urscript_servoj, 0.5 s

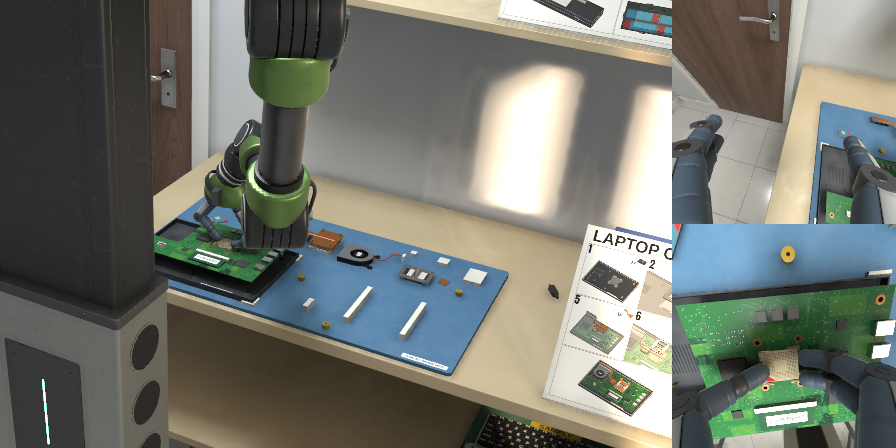R joints -32 13 78 32 -73 118, 472 87 895, -1 -6 -100, 0 -100 6, 27, tips 0 -22 129, 12 21 131, -12 21 131. L joints 41 -13 129 56 -96 58, 463 370 1102, 71 15 -68, 18 -98 -2, 126, tips 0 75 145, 12 -74 147, -12 -74 147. Torso joints 768. Base. Camera -997 -737 1854, 82 33 -47, 41 -91 7
servoj([-0.5647, 0.2325, 1.3563, 0.5650, -1.2704, 2.0544]) # right
rq_move(201) # right
set_thumb([0.000, -0.022, 0.129]) # right
set_index([0.012, 0.021, 0.131]) # right
set_middle([-0.012, 0.021, 0.131]) # right
servoj([0.7232, -0.2191, 2.2600, 0.9820, -1.6730, 1.0153]) # left
rq_move(0) # left
set_thumb([0.000, 0.075, 0.145]) # left
set_index([0.012, -0.074, 0.147]) # left
set_middle([-0.012, -0.074, 0.147]) # left
set_torso([0.768])
set_base([0.000, 0.000, 0.0000])

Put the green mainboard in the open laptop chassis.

servoj([-0.5687, 0.2394, 1.3154, 0.5668, -1.2483, 2.0358]) # right
rq_move(231) # right
set_thumb([0.000, -0.012, 0.124]) # right
set_index([0.012, 0.014, 0.127]) # right
set_middle([-0.012, 0.013, 0.126]) # right
